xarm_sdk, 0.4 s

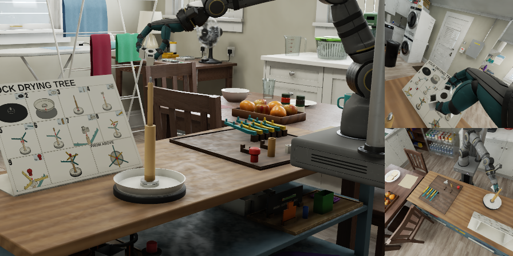R 465 440 360, 13 45 -88, 91 29 29, 39, tips 12 12 105, 18 63 105, 4 64 106. Base. Camera -715 1465 495, 69 -70 -21, -71 -70 2
arm.set_servo_cartesian([464.7, 439.8, 359.5, 161.8, -22.1, 114.8])
arm.set_gripper_position(407)
arm.move_thumb(11.9, 12.5, 104.6)
arm.move_index(17.8, 63.2, 105.2)
arm.move_middle(3.8, 64.2, 105.6)
base.move(0.0, 0.0, 0.0)

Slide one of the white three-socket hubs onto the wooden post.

arm.set_servo_cartesian([413.4, 485.3, 334.4, 175.6, -41.2, 92.8])
arm.set_gripper_position(249)
arm.move_thumb(12.7, 29.5, 101.6)
arm.move_index(17.8, 52.3, 103.2)
arm.move_middle(3.3, 57.7, 104.2)
base.move(0.0, -0.1, 0.0)
